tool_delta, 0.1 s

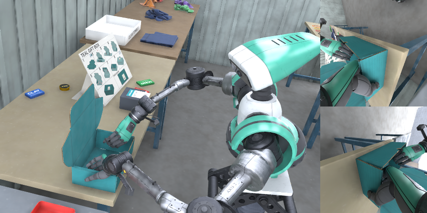R -107 837 1121, -73 63 26, -4 33 -94, 18, tips 16 29 123, 20 67 125, 4 59 123, -12 61 121, -27 85 109. L -155 842 887, -79 62 4, -32 -35 -88, 4, tips 16 -35 124, 22 -56 125, 4 -51 121, -12 -53 122, -28 -54 110. Base. Camera 1683, 6 50 86, 99 -12 0

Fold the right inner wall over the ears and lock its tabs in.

R501499504501501499484t501525490i500478493m500494498r500497500l500498500 L507498505500502501496t505470486i499515494m500504498r500500500l500500500 B500500500
